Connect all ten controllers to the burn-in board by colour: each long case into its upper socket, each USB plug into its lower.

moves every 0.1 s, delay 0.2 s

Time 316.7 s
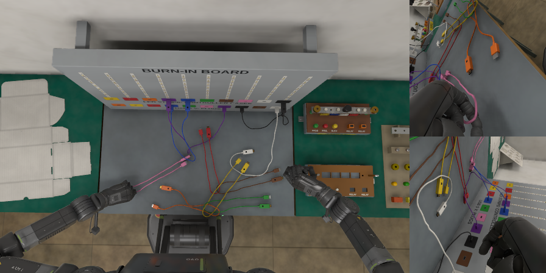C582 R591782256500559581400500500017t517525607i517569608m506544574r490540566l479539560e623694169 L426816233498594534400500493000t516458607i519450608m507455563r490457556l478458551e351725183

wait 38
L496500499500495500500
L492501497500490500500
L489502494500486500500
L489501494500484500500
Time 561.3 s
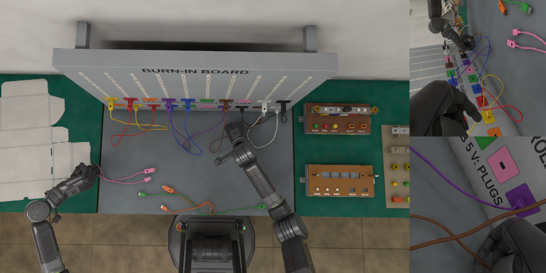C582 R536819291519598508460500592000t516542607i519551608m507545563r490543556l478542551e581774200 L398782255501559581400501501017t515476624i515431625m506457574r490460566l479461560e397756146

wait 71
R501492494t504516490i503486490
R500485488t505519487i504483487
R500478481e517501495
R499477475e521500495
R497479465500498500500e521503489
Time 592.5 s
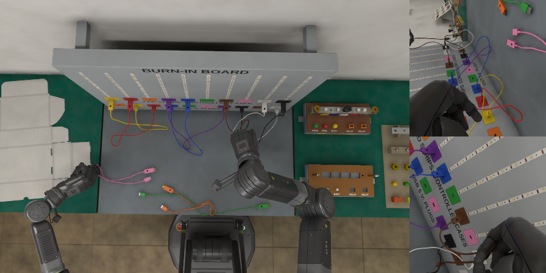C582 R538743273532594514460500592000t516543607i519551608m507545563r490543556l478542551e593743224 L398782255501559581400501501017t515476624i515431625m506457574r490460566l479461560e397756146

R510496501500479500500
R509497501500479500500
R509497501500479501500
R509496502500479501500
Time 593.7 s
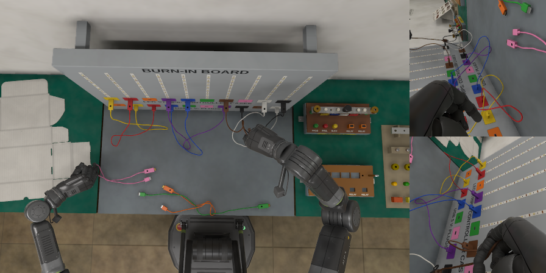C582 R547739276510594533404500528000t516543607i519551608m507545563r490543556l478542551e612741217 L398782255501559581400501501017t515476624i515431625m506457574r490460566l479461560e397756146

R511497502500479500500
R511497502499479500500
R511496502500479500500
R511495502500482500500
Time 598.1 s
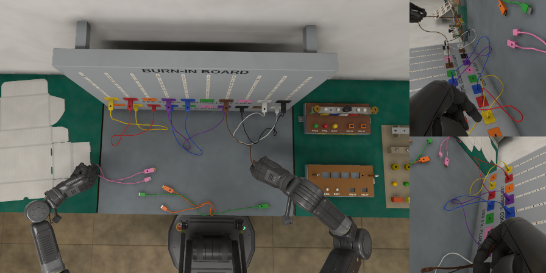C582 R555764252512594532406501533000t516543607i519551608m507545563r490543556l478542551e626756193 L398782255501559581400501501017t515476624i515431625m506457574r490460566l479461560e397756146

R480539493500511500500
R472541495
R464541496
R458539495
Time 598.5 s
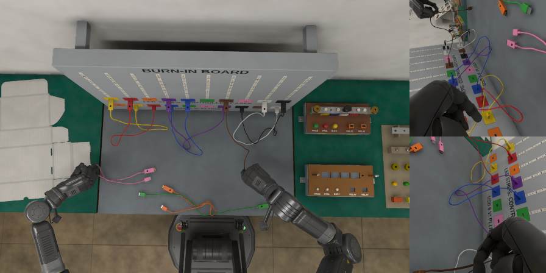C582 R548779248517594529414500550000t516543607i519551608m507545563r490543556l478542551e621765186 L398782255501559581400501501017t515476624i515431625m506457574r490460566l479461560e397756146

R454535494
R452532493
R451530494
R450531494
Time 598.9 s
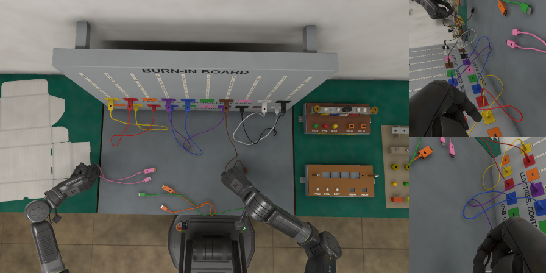C582 R531794246518594529414501551000t516543607i519551608m507545563r490543556l478542551e609774184 L398782255501559581400501501017t515476624i515431625m506457574r490460566l479461560e397756146

R452532494
R458530495
R465528495
R473525496
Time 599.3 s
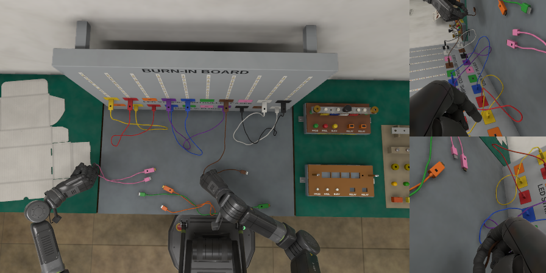C582 R510808243518594529414501551000t516543607i519551608m507545563r490543556l478542551e589781183 L398782255501559581400501501017t515476624i515431625m506457574r490460566l479461560e397756146

R480521497
R489512499
hold
hold
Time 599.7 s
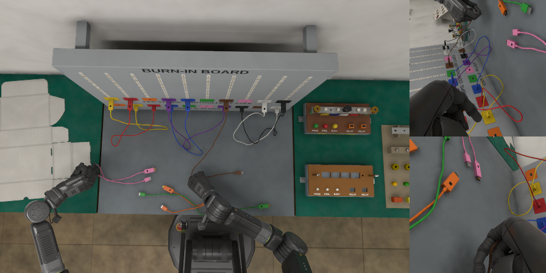C582 R501816242518594529414501551000t516543607i519551608m507545563r490543556l478542551e583783181 L398782255501559581400501501017t515476624i515431625m506457574r490460566l479461560e397756146

hold
hold
hold
hold
hold
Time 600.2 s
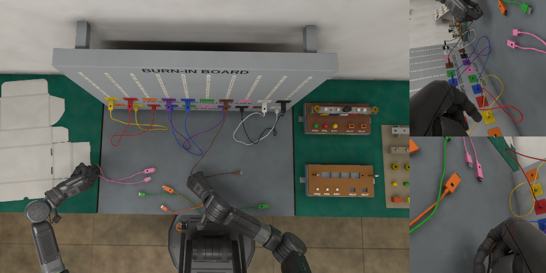C582 R501816242517594529414500551000t516543607i519551608m507545563r490543556l478542551e582783181 L398782255501559581400501501017t515476624i515431625m506457574r490460566l479461560e397756146

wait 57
Rt503511492i502490492m500499502r500499502l500499501
Rt502496498i500506498m499499506r500498506l501498506
Rt501486500i498516500m499497508r500499506l501498505
Rt500484501i497518501m500499509r500498507l501499507
Rt500487501i497516500m500501508r500499505
Rt500493500i499506500m500502504r500499503l500500502
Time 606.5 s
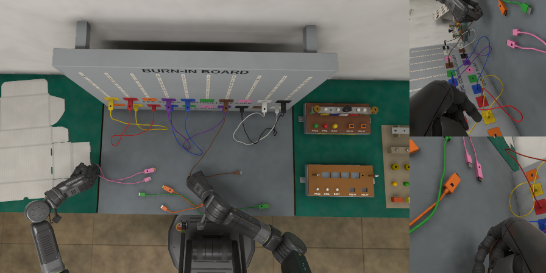C582 R501816242517594529414500551000t517538605i519557607m506543568r490541561l479540555e582783181 L398782255501559581400501501017t515476624i515431625m506457574r490460566l479461560e397756146

Ri500501500m500501501l500500501
Ri500498500m500500499r500500501
R502500499i500498500
R504498499
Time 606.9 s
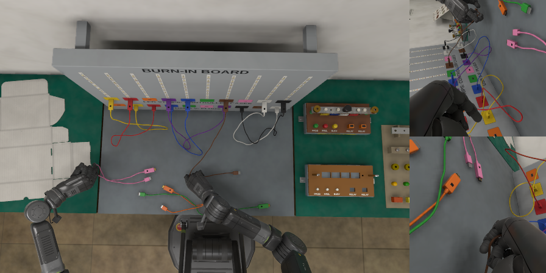C582 R501816242517594529414500551017t517525606i517571608m506544575r490540565l479539559e582783181 L398782255501559581400501501017t515476624i515431625m506457574r490460566l479461560e397756146

R505488498
R505476498501501500500
R504466499502504499500
R506462501503507498500
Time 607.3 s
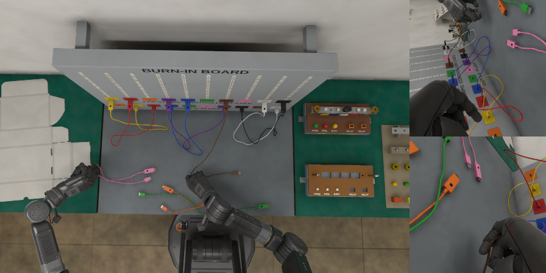C582 R502814241517594529414500551017t517524606i517569608m506544574r490540566l479539560e583783181 L398782255501559581400501501017t515476624i515431625m506457574r490460566l479461560e397756146

R512462503505512496500
R522467505507515494500
R530478506508518493500
R534490507508518492500
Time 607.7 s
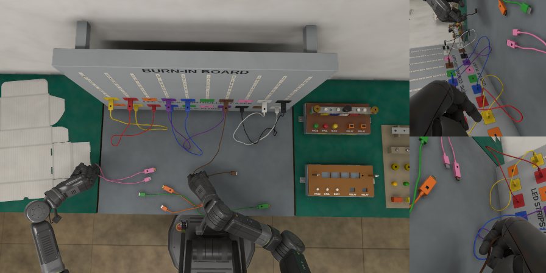C582 R506800242524592532420500560017t517524606i517569608m506544574r490540566l479539560e581783183 L398782255501559581400501501017t515476624i515431625m506457574r490460566l479461560e397756146

R535499508507519492500
R534504509507519491500
R533506508507519491500
R532506508506518490500
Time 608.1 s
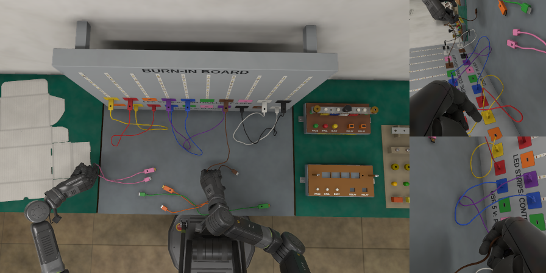C582 R519796244541585533438500578017t517524606i517569608m506544574r490540566l479539560e581783181 L398782255501559581400501501017t515476624i515431625m506457574r490460566l479461560e397756146

R532506508505518490500
R532506509504518490500
R533508508504518490500
R531510508503518489500
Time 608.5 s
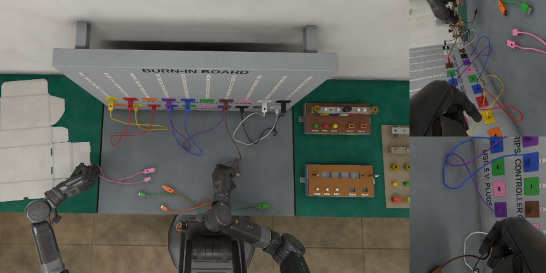C582 R532798247559576527459500591017t517524606i517569608m506544574r490540566l479539560e581784180 L398782255501559581400501501017t515476624i515431625m506457574r490460566l479461560e397756146

R522519506503518489500
R510526504502518490500
R499531501501515491500e475499504
R495530500501511493500e476498505
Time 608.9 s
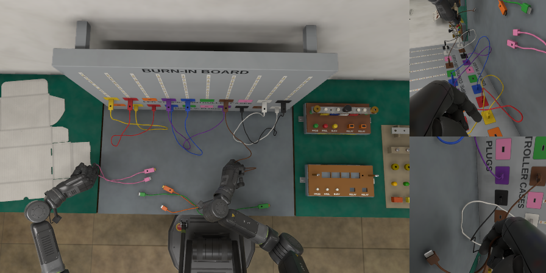C582 R543803250574566513483500599017t517524606i517569608m506544574r490540566l479539560e579784180 L398782255501559581400501501017t515476624i515431625m506457574r490460566l479461560e397756146

R495527500501507496500
R498523500500504498500
R500513500
R501505500
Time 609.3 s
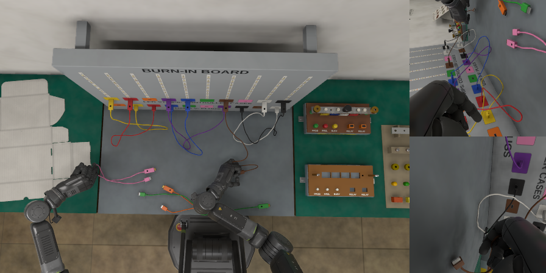C582 R541814249581559503497499600017t517524606i517569608m506544574r490540566l479539560e570783181 L398782255501559581400501501017t515476624i515431625m506457574r490460566l479461560e397756146

hold
hold
hold
hold
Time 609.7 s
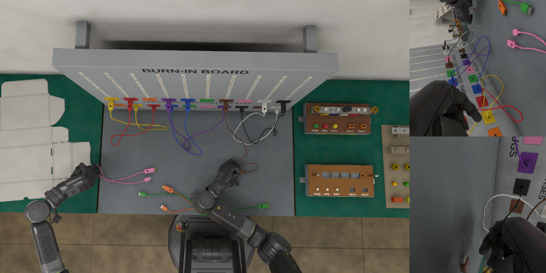C582 R541817249581559502498500600017t517524606i517569608m506544574r490540566l479539560e569783181 L398782255501559581400501501017t515476624i515431625m506457574r490460566l479461560e397756146

R508495506t500499500i500501500
R516492512
R528492520
R534495524
R532498522500496500500
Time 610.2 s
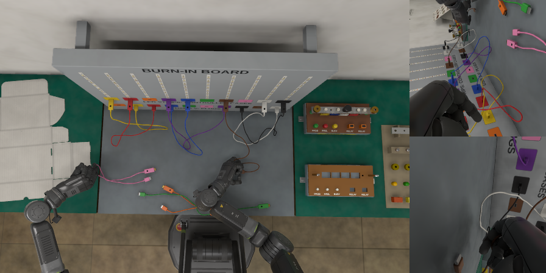C582 R545815252581559502498500600018t517524606i517570608m506544574r490540566l479539560e571783182 L398782255501559581400501501017t515476624i515431625m506457574r490460566l479461560e397756146

R525499518500492500500
R519500513500487500500
R515499510500483500500
R513500507500480500500
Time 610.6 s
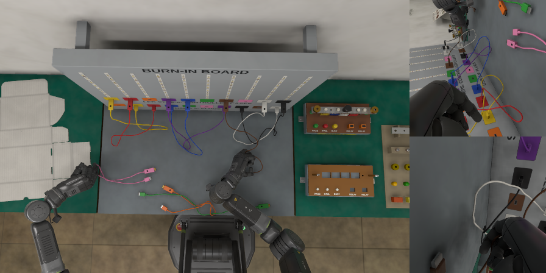C582 R556814260581558507491500600018t517524606i517570608m506544574r490540566l479539560e580782184 L398782255501559581400501501017t515476624i515431625m506457574r490460566l479461560e397756146

R512500506500479501500
R511500506500479501500e541490495
R510499506500479500500
R510499506500479500500
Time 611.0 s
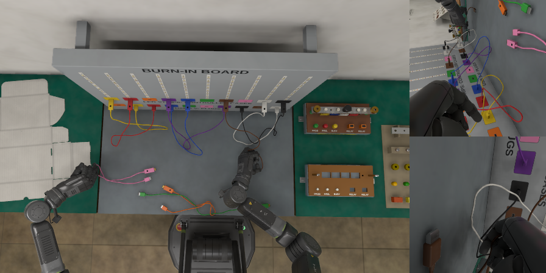C582 R561814265575559531462500592018t517524606i517570608m506544574r490540566l479539560e598780181 L398782255501559581400501501017t515476624i515431625m506457574r490460566l479461560e397756146

R509500504500479500500
R505500500500479501500
R501500496500479501500
R498500494500479501500
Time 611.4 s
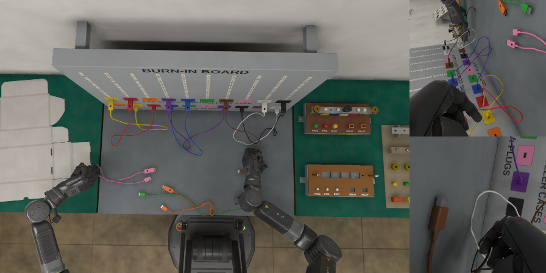C582 R563814267565558548440500580018t517524606i517570608m506544574r490540566l479539560e609776180 L398782255501559581400501501017t515476624i515431625m506457574r490460566l479461560e397756146

R497500494500479500500
R496499495500479500500
R496499496500479500500
R497500496500479500500
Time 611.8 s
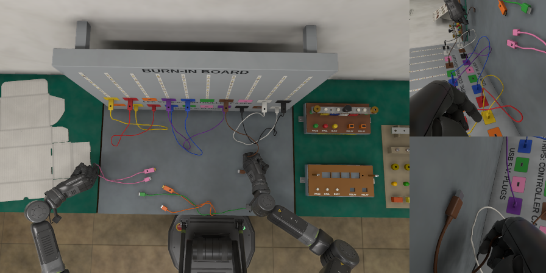C582 R562814265549559565420500560018t517524606i517570608m506544574r490540566l479539560e621769177 L398782255501559581400501501017t515476624i515431625m506457574r490460566l479461560e397756146

R497500496500479500500
R497500496500479501500
R497500496499479501500
R498500496499479500500
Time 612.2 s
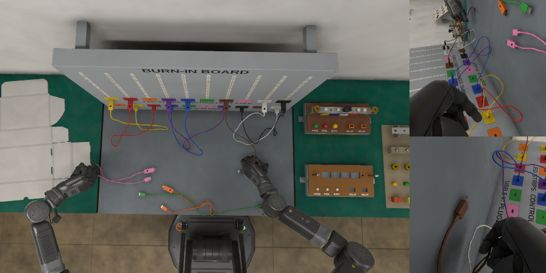C582 R559814264529558576406500535018t517524606i517570608m506544574r490540566l479539560e629762177 L398782255501559581400501501017t515476624i515431625m506457574r490460566l479461560e397756146

R498500496500479500500
R498500497500479500500
R497500497499479501500
R496499497499479501500
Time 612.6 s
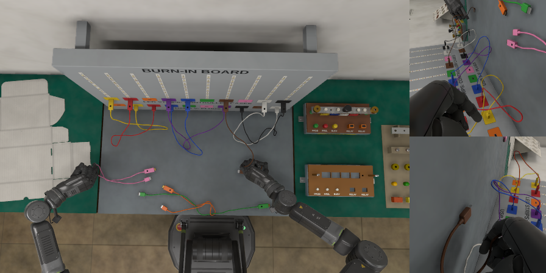C582 R557814262506558581400500507018t517524606i517570608m506544574r490540566l479539560e635754180 L398782255501559581400501501017t515476624i515431625m506457574r490460566l479461560e397756146

R497500497500479500500
R497500497500479500500
R498500497500479500500
R498500496499479500500
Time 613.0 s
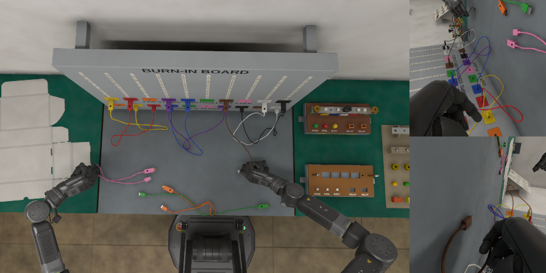C582 R554814261483558579402500479018t517524606i517570608m506544574r490540566l479539560e638745187 L398782255501559581400501501017t515476624i515431625m506457574r490460566l479461560e397756146

R497500496499478500500
R496500497499478500500
R496500497500479500500
R497500497500479500500
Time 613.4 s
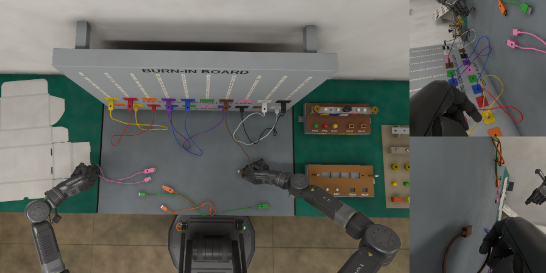C582 R552814259461559571413500452018t517524606i517570608m506544574r490540566l479539560e637738195 L398782255501559581400501501017t515476624i515431625m506457574r490460566l479461560e397756146

R497499496500479500500
R496499496499479500500
R496500496499479500500
R496500497500479500500
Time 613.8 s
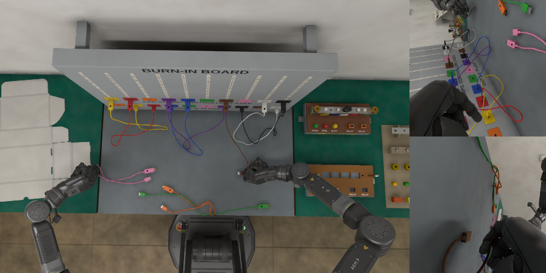C582 R550814257443559557430500429018t517524606i517570608m506544574r490540566l479539560e633736202 L398782255501559581400501501017t515476624i515431625m506457574r490460566l479461560e397756146

R496500497500479500500
R496500496500479500500
R496500495500479500500
R495500495500479500500
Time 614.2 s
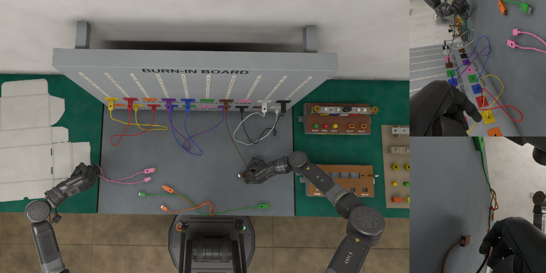C582 R548815255429559538453500412018t517524606i517570608m506544574r490540566l479539560e626736209 L398782255501559581400501501017t515476624i515431625m506457574r490460566l479461560e397756146

R495501495500479500500
R495501496500480500500
R495502496500481500500
R496503496500484500500
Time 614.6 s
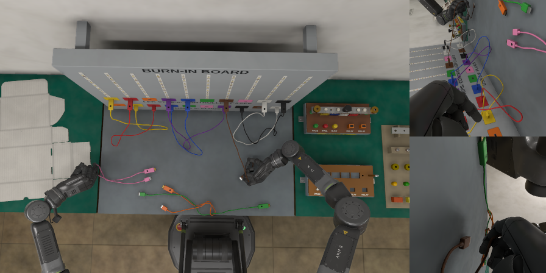C582 R546815252421559517479500402018t517524606i517570608m506544574r490540566l479539560e617737216 L398782255501559581400501501017t515476624i515431625m506457574r490460566l479461560e397756146

R498505497500488500500
R500504498500493500500
hold
hold
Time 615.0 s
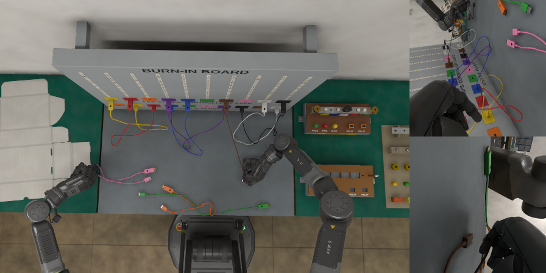C582 R544816251419559501499500400018t517524606i517570608m506544574r490540566l479539560e607739221 L398782255501559581400501501017t515476624i515431625m506457574r490460566l479461560e397756146

hold
hold
Rl501500500
hold
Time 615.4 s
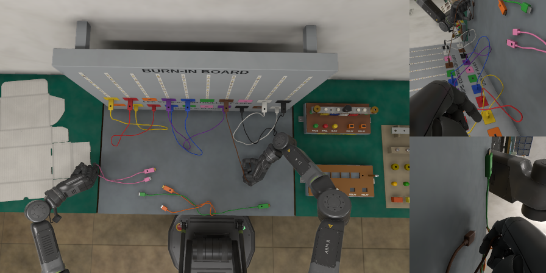C582 R544817251419559499501499400018t517524606i517570608m506544574r490540566l479539560e605740221 L398782255501559581400501501017t515476624i515431625m506457574r490460566l479461560e397756146

R500499499501501500500
R497496500501505501500
R494493500500510502500
R493492501500516503500
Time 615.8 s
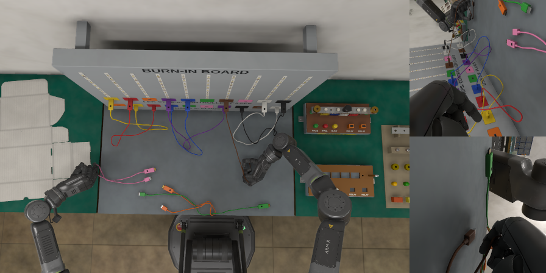C582 R544817251419559500500500400018t517524606i517570608m506544574r490540566l479539560e605740221 L398782255501559581400501501017t515476624i515431625m506457574r490460566l479461560e397756146

R492492500501519504500
R492492500501520504500
R491492499501520504500
R491494499501520503500
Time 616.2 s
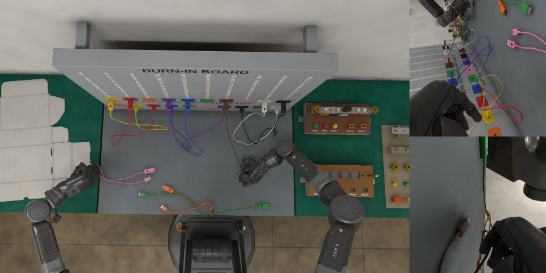C582 R540814252419556518478500402018t517524606i517570608m506544574r490540566l479539560e613738217 L398782255501559581400501501017t515476624i515431625m506457574r490460566l479461560e397756146

R491494499502520503500
R492496499502521503500
R492496499501521502500
R493497498501520502500
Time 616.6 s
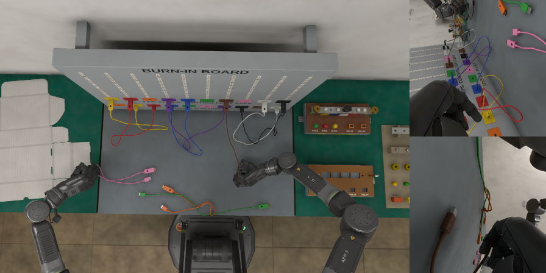C582 R537812252425552540453500412018t517524606i517570608m506544574r490540566l479539560e623739210 L398782255501559581400501501017t515476624i515431625m506457574r490460566l479461560e397756146

R492497498501520501500
R492498497501521501500
R492498498500521500500
R493499498499521500500
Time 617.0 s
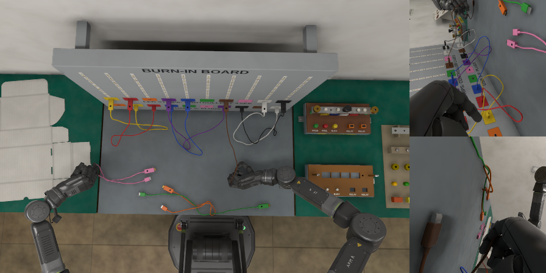C582 R534811252438551560430500428018t517524606i517570608m506544574r490540566l479539560e629740203 L398782255501559581400501501017t515476624i515431625m506457574r490460566l479461560e397756146

R492499498499520499500
R492500497499520499500
R492500498498520499500
R493501497497521499500
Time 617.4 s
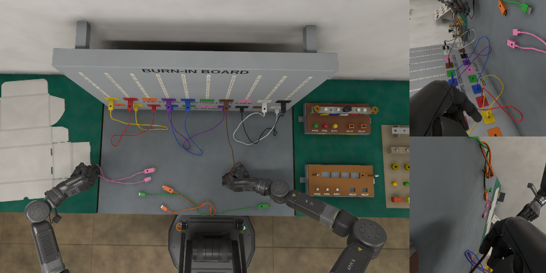C582 R531810252458552574413500450018t517524606i517570608m506544574r490540566l479539560e631744198 L398782255501559581400501501017t515476624i515431625m506457574r490460566l479461560e397756146

R493500498496521499500
R493500498495520499500
R493500498495520499500
R493501498494519499500
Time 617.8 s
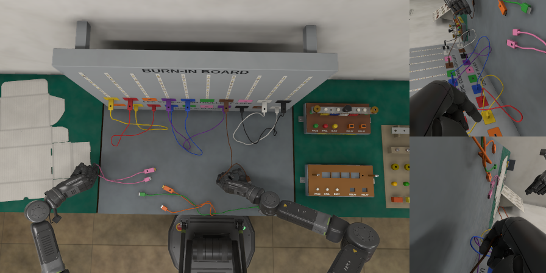C582 R529811252480556581403500476018t517524606i517570608m506544574r490540566l479539560e629751194 L398782255501559581400501501017t515476624i515431625m506457574r490460566l479461560e397756146

R493501498493519499500
R493501498492519500500
R493500498492519501500
R493501498492519501500
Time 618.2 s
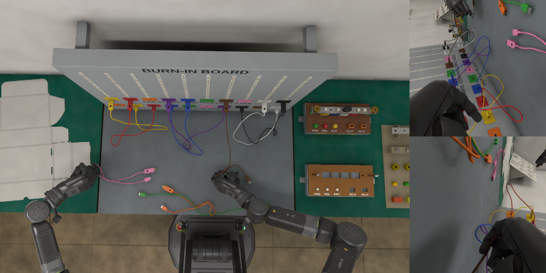C582 R526812251504564577400500505018t517524606i517570608m506544574r490540566l479539560e621759194 L398782255501559581400501501017t515476624i515431625m506457574r490460566l479461560e397756146

R493500499492519502500
R493501498491519503500
R493501498490518503500
R493501499490517504500
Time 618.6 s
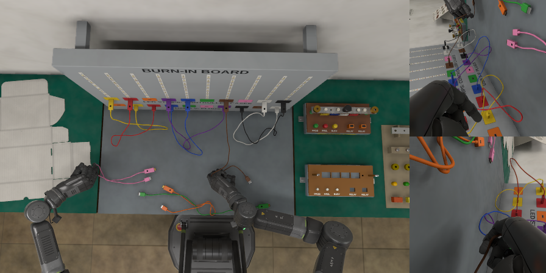C582 R524812249519572567404500528018t517524606i517570608m506544574r490540566l479539560e615765194 L398782255501559581400501501017t515476624i515431625m506457574r490460566l479461560e397756146

R493500499491517504500
R493501498491518505500
R492501498491518506500
R492501499491517507500
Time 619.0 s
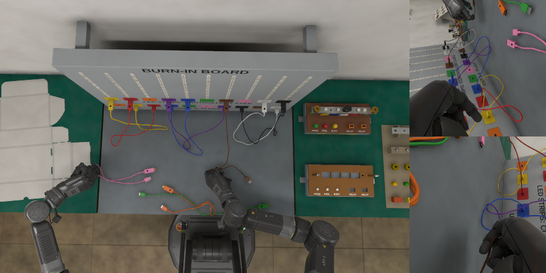C582 R521813248529581551413500550018t517524606i517570608m506544574r490540566l479539560e606770193 L398782255501559581400501501017t515476624i515431625m506457574r490460566l479461560e397756146

R492500499491517507500
R492501499491517508500
R492501498492517509500
R491502499493517509500
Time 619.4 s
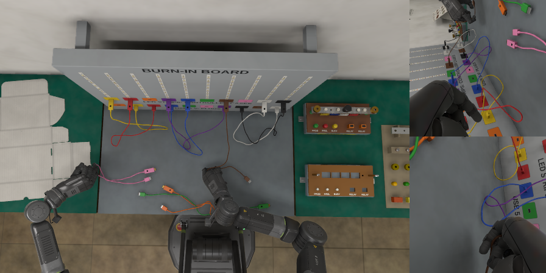C582 R518814247532589533427500569018t517524606i517570608m506544574r490540566l479539560e597775192 L398782255501559581400501501017t515476624i515431625m506457574r490460566l479461560e397756146

R491501498493516509500
R491501498495513508500
R493501499496511506500e487504498
R495501500498507504500
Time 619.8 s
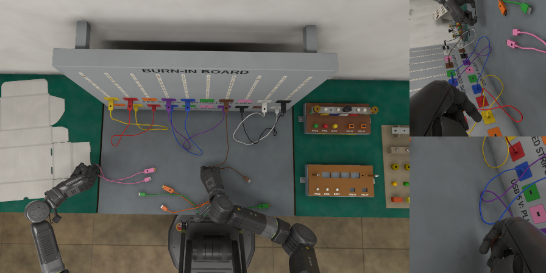C582 R514815245526595517444500583018t517524606i517570608m506544574r490540566l479539560e590778189 L398782255501559581400501501017t515476624i515431625m506457574r490460566l479461560e397756146

R498500500
hold
hold
Rt500497500i500503500
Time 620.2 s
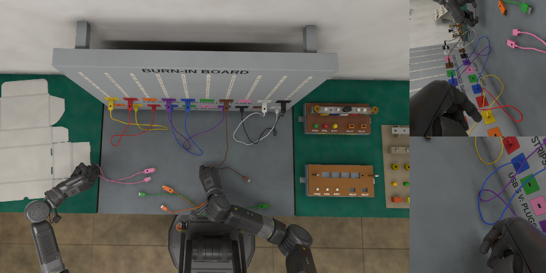C582 R512816245522597512451500587018t517524606i517570608m506544574r490540566l479539560e586780188 L398782255501559581400501501017t515476624i515431625m506457574r490460566l479461560e397756146

R501499500500499500500t499492501i499508500
Rt497487509i498513509
Rt498486514i498516517
Rt498483515i499517515
Rt501486509i501509507
